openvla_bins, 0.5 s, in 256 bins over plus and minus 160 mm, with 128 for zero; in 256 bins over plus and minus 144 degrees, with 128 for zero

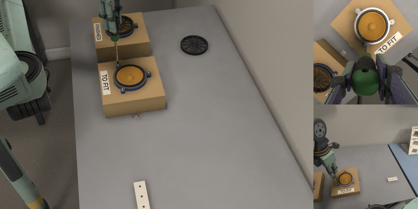R -128 -247 1000, 0 64 77, -53 65 -54, 31. Base. Camera 873, 0 -64 -77

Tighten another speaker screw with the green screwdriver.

126 127 128 128 92 85 39 128 128 128
